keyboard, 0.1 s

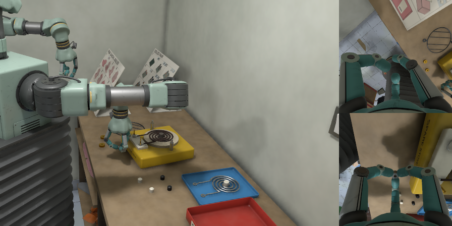R -148 697 1193, 1 100 0, 100 -1 -1, 11, tips 0 -14 132, 11 6 132, -12 7 131. L -435 517 1554, 13 97 22, 95 -18 23, 10, tips 0 -1 147, 16 -9 108, -17 -9 108. Base. Camera 756, 3 40 92, 100 -8 0

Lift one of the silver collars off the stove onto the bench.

R> a6 f14 s3 x11
